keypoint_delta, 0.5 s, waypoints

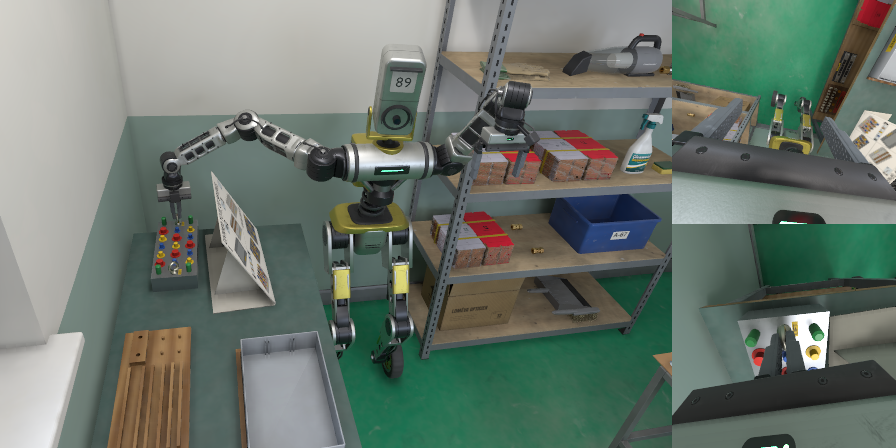R -501 1015 1519, 0 100 0, 94 0 33, 8. L 457 592 1167, 0 100 0, -98 0 -20, 110. Base. Camera 1109, 4 56 83, 100 -7 0

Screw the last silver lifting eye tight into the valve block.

R500499500512500521490500476 L501500500 B500500500
